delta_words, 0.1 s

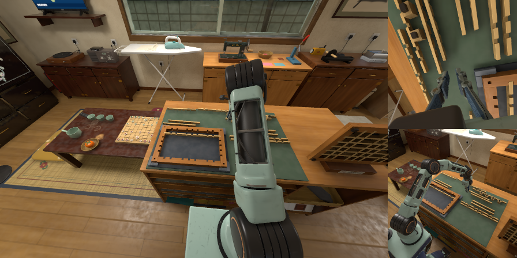R 247 614 666, 1 98 19, -8 19 -98, 20. Base. Head 5 48. Camera 695, 0 74 67, 100 0 0

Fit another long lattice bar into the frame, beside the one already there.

R right 48 away 22 tipaway 2 B500500500 E500500
